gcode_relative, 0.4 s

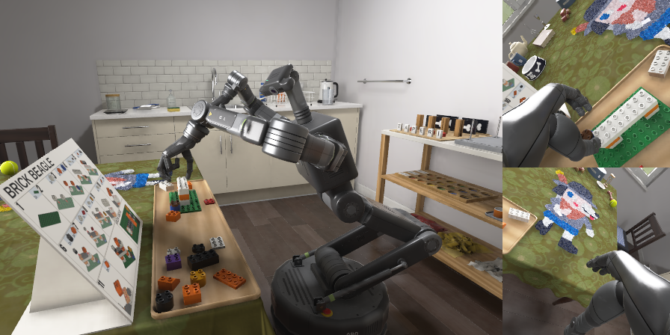R 474 -243 207, 0 0 -100, 100 0 0, 96, tips 15 -12 123, 21 106 124, 4 106 125, -13 107 122, -28 104 102. L 614 205 108, -1 0 -100, -100 3 1, 45, tips 15 -16 124, 24 -77 125, 6 -76 125, -10 -42 60, -22 -40 55. Base. Camera 507 1195 403, -13 -96 -27, -99 14 -2

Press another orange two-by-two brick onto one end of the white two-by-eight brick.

T1 G91 G1 X-0.2 Y0.3 Z0.2
T2 G91 G1 X8.0 Y71.0 Z-17.7 A0.2 B-0.3 C-14.9 S44.8
T2 M100 (thumb) 0.3 -1.1 0.0
T2 M100 (ring) 0.1 0.6 3.5
T2 M100 (little) 0.2 1.0 3.9
